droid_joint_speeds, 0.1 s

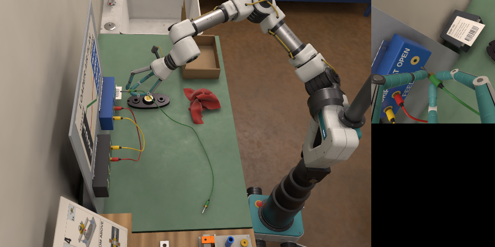R joints 127 37 -121 83 -91 48 41, 778 -155 252, 70 9 -71, -70 -9 -71, 16, tips 0 -18 200, 11 6 200, -11 6 200. Torso joints 348. Camera 590 760 1314, -3 -59 -81, -100 -6 7

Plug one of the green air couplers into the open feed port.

[-0.01, 0.00, 0.00, -0.01, 0.00, 0.00, -0.01, 1.00, 0.000, 0.000, 0.000, 0.000, 0.000, 0.000, 0.000, 0.000, 0.000, 0.000]
